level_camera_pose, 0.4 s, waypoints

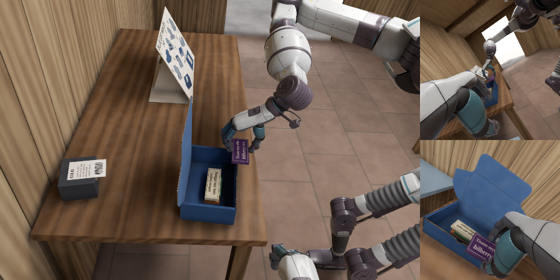R 154 756 808, -7 100 1, -100 -7 5, 50, tips 21 22 153, 29 93 155, 5 93 154. L 205 679 318, -1 93 37, 11 37 -92, 54, tips 21 -21 154, 30 -95 155, 6 -95 155. Base. Camera 1673, 5 67 74, 100 -7 0
R538689452493600501400493505050t500500500i500500500m500500500 L551670330499593537511537408054t500500500i500500500m500500500 B500500500

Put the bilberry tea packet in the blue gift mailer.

R538689452493600501400493505036t503534491i500476495m500488497 Lt500500499 B477554489
